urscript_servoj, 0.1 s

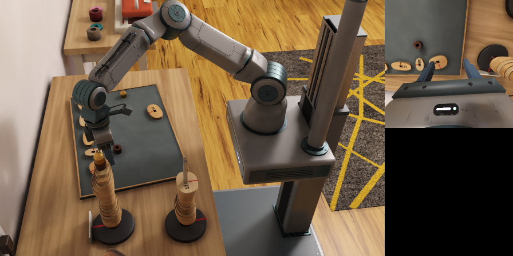R joints 19 55 66 84 -48 78 36, 590 181 121, -8 -1 -100, -27 96 1, 71. Torso joints 497. Base. Camera 438 1070 1014, -9 -73 -67, -99 11 1
servoj([0.3295, 0.9571, 1.1589, 1.4662, -0.8312, 1.3592, 0.6235])
rq_move(90)
set_torso([0.497])
set_base([0.000, 0.000, 0.0000])

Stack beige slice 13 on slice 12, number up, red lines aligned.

servoj([0.3828, 1.0244, 1.2222, 1.4867, -0.9708, 1.3308, 0.1492])
set_base([0.000, 0.000, -0.0003])
